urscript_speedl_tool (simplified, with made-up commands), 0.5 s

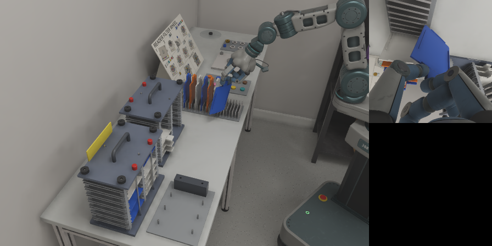R 186 750 1251, -51 86 6, -67 -35 -65, 23, tips 0 -17 158, -10 0 141, 0 25 158, 23 0 99. Base. Camera 951, 0 62 79, 100 -1 0

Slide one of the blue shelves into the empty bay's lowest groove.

speedl(in_tool([0.112, 0.070, 0.040, -0.29, -0.01, 1.59]), a=5)
rq_move(243)
set_thumb([0.000, -0.003, 0.002])
set_index([0.016, 0.000, 0.009])
set_middle([0.000, -0.003, -0.002])
set_ring([0.000, 0.000, 0.000])
set_base([0.000, 0.000, 0.000])
